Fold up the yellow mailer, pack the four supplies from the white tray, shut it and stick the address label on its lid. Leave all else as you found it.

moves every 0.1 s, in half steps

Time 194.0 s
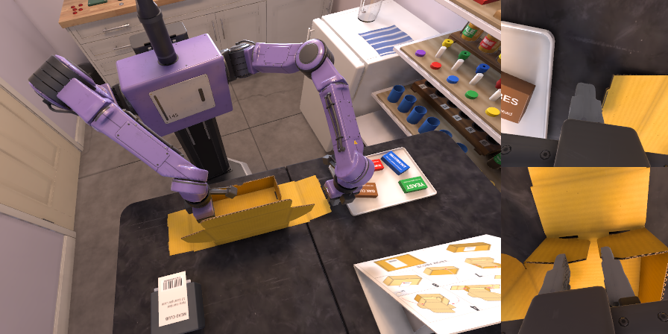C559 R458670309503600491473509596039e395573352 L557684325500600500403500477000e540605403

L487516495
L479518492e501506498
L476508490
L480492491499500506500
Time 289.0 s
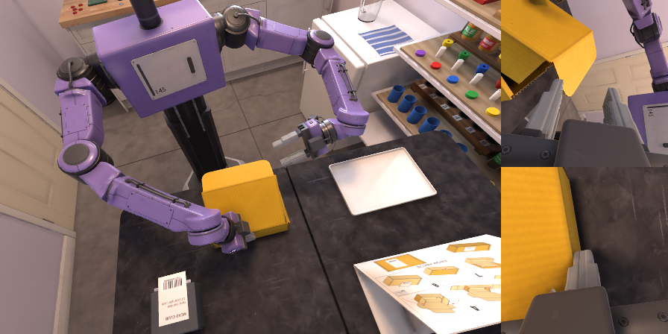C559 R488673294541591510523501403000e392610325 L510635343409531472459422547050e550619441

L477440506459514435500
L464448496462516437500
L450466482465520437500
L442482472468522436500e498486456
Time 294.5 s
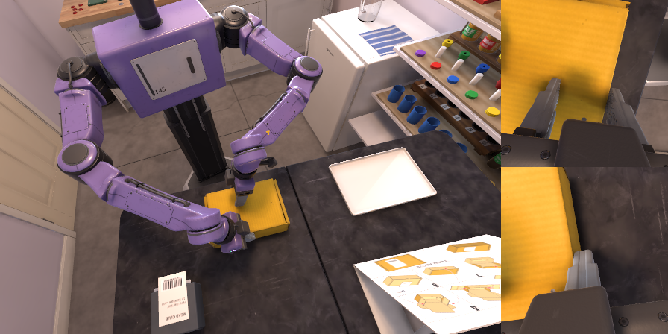C559 R488673294541591509523500403000e391610325 L478666326475597492478502597063e534617403

L500522500518500505500
hold
hold
hold
R504482491 L500482500
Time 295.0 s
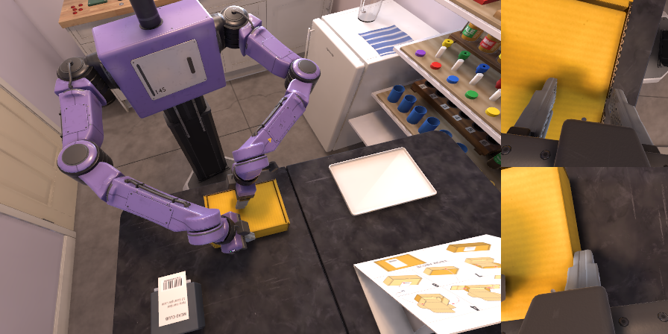C559 R488673294541591510523500403000e391610325 L478668325474596497477496597064e532617401

R506460480 L500460500
R506430480 L500430500e505466496
R497418486496502499500 L507416500e505462496
R469438482474506495500 L540420483501500496500e499462490
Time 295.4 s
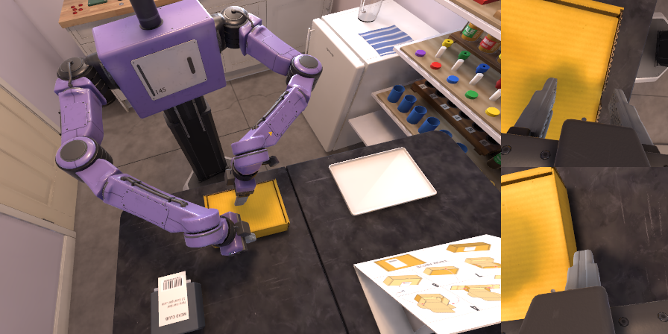C559 R489664291541591510523500403000e392606325 L478659325474596498477496597064e532613400

R439470470451510492500e389462468 L579434463499500490500
R415498462436512489500e364466474 L608448448499500487500
R408506462431512489530e371472485 L618454443500502486460
R406508465430512490500e389482495 L623454444500502486460
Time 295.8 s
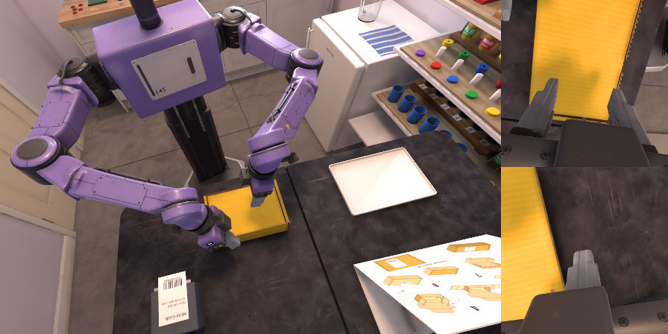C559 R477660285545586477515467407010e373600321 L494648318480598497477498597046e531607398

R408508469428512494500e399498501 L616456449500500486460
R409508472428514496500e416514505 L582468465499500490476
R408508473428516496500e428528508 L543484482e489484488
R405514477427518498500e440544511
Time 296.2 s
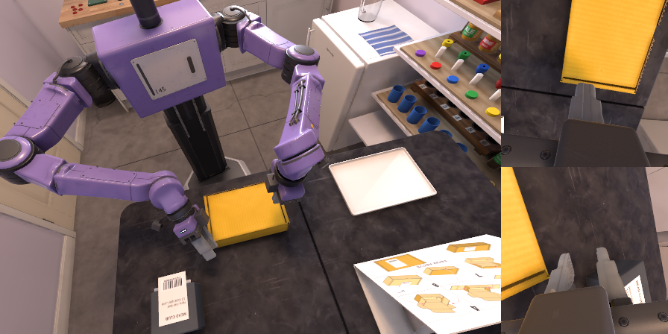C559 R463662281544571445509435424030e357601322 L508642311485599498478499597000e527602394

R404514478426520500500e449554512
R406516484427520502500
R408520488428522504500e482552510
R413520491431524503500e521516497
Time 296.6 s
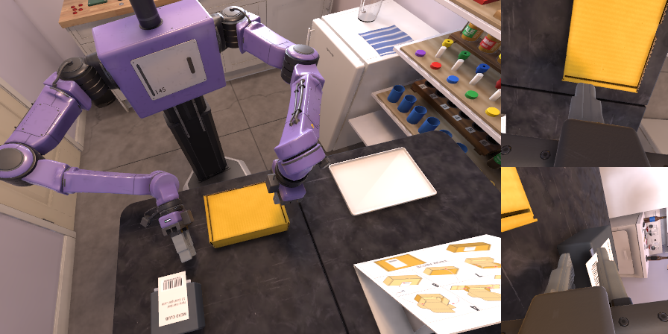C559 R444665278534537414502408461030e349609325 L509642310486599497478499598000e527601394

R416518493434524502500e543496490
R437510495448518502500e545492489
R462504497467512503500
hold
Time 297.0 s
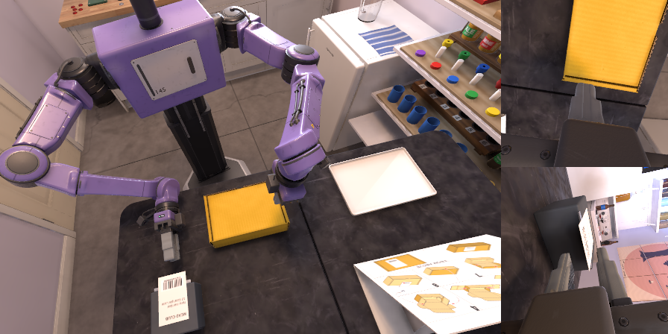C559 R432667278524509403501400491030e355609323 L509642310486599497478499598000e527601394

hold
hold
hold
hold
hold
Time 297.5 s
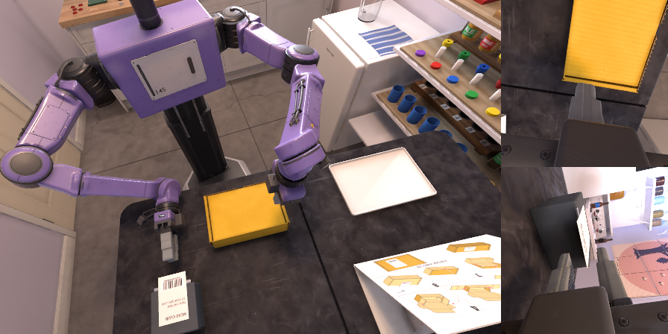C559 R432667277522507403501400493030e355610323 L509642310486599497478499598000e527601394

L502500501
R500500500
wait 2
R507502478e515482495
R511502457e529470492
R512502448e539464492
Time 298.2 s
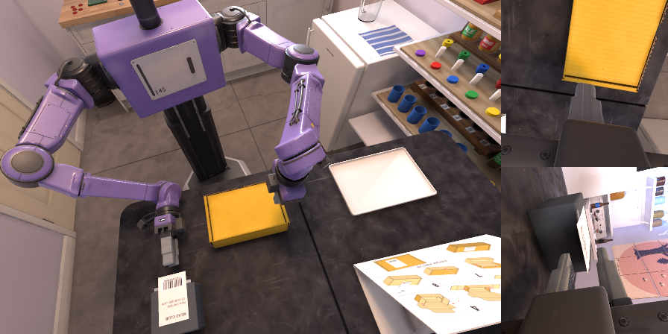C559 R433668273522507403501400493030e358608323 L509642311486599497478499598000e528601394

R511502454e538466493
R511502462e541470496
R508502465e541468496
R506500476
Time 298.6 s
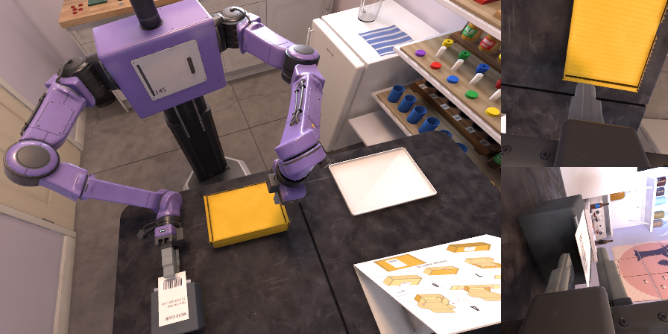C559 R434668266522507403501400493030e365603321 L509642310486599497478499598000e527601394

R502500489502500501497
hold
R500500500500500500497
hold
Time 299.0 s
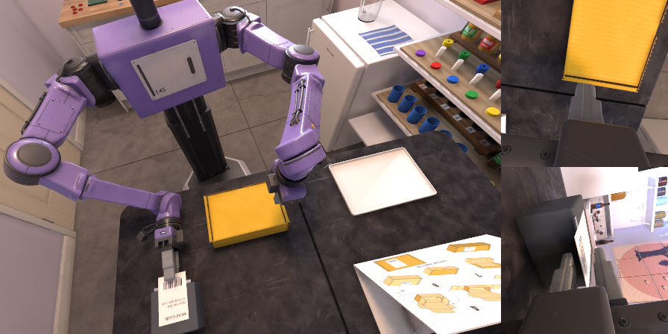C559 R434668265522507403502400493024e367601321 L509642310486599497478499598000e527601394

R500500500500500500497
hold
R500500500500500500497
hold
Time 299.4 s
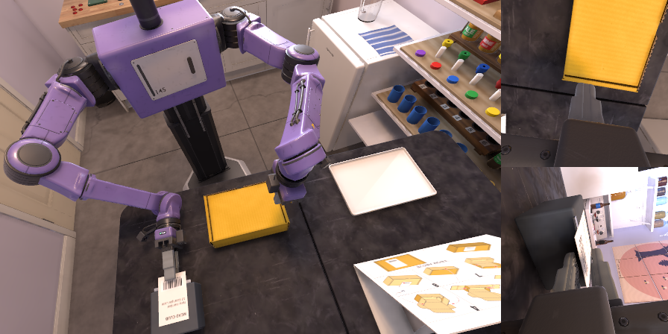C559 R434668265522507403502400493018e367601321 L509642310486599497478499598000e527601394

R499500502500500500497
hold
R500498500500500500497
R500500500
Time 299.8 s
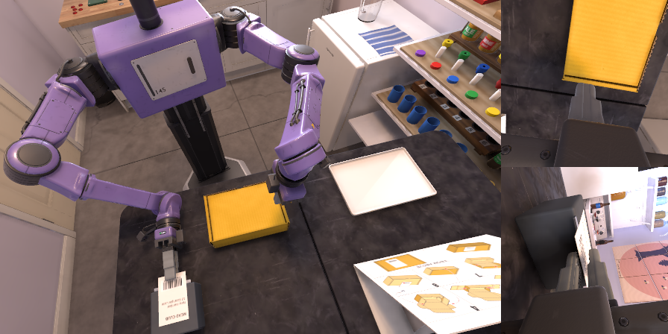C559 R434668265522507403502400493012e367601321 L509642310486599497478499598000e527601394

R500500500500500500497
hold
R500500500500500500497
hold
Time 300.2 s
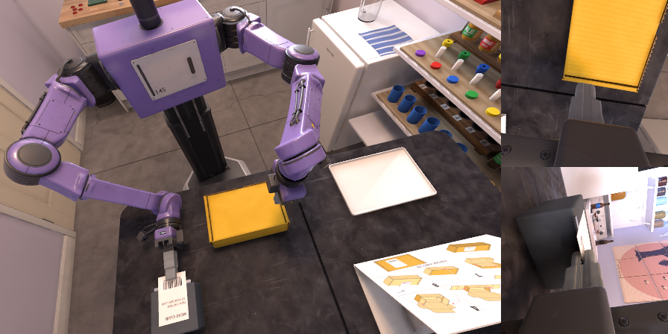C559 R434668265522507403502400493002e367601321 L509642310486599497478499598000e527601394

R500500500500500500497
hold
R501500503
R498496511
